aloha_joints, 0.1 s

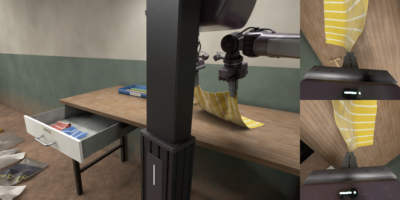R joints -5 39 -62 136 -21 -94 13, 213 -63 1022, 25 -2 -97, 94 -24 25, 2. L joints 80 57 -124 138 -51 -44 52, 272 163 1021, 22 -10 -97, -94 24 -24, 2. Torso joints 944. Base. Camera -515 -378 1202, 62 73 -28, 76 -65 0
[1.401, 0.997, -2.159, 2.409, -0.888, -0.771, 0.908, 0.02, -0.092, 0.678, -1.080, 2.368, -0.367, -1.648, 0.234, 0.02, 0.944, 0.000, 0.000, 0.000]

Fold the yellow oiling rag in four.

[1.404, 0.981, -2.147, 2.390, -0.904, -0.745, 0.921, 0.00, -0.129, 0.668, -1.031, 2.363, -0.350, -1.638, 0.178, 0.00, 0.944, 0.000, 0.000, 0.000]
